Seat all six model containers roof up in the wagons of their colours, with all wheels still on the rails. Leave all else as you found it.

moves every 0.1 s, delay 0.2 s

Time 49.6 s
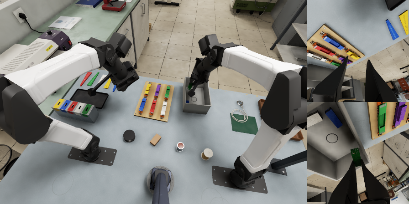C553 R541626379485583554410466526014 L462622366520591537452476585040

R440532508488498486500
R444537506488499486500
R458541503489500487500
R474543501489501488500
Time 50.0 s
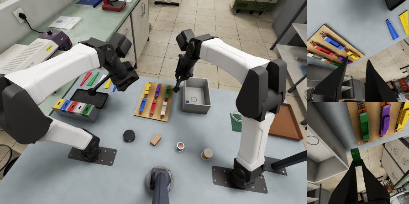C553 R523628384489586549406475522014 L462622366520591537452476585040

R489540500490502490500
R499535500491503492500
R503525501494503494500
R503515502
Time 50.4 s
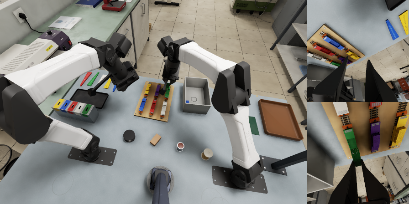C553 R513638385495590542404484522014 L462622366520591537452476585040

R502505502499501498500
R501499503
hold
hold
